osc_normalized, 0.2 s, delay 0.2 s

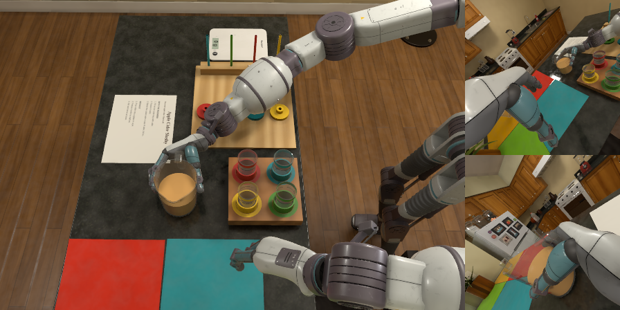R 877 359 84, -9 98 -20, 100 9 1, 104, tips 18 -8 153, 29 117 155, 5 116 154. L 599 639 296, -1 -1 -100, -95 32 0, 119, tips 21 14 152, 30 -130 154, 6 -130 154. Base. Camera 660 901 1125, 6 -54 -84, -99 -12 1

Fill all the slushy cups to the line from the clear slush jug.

[-0.002, -0.004, 0.012, 0.000, 0.000, 0.000, -0.50, 0.000, 0.000, 0.000, 0.000, 0.000, 0.000, 0.000, 0.000, 0.000, 0.000, 0.000, 0.000, 0.000, 0.000, 0.000, -1.00, 0.000, 0.000, 0.000, 0.000, 0.000, 0.000, 0.000, 0.000, 0.000, 0.000, 0.000, 0.000]
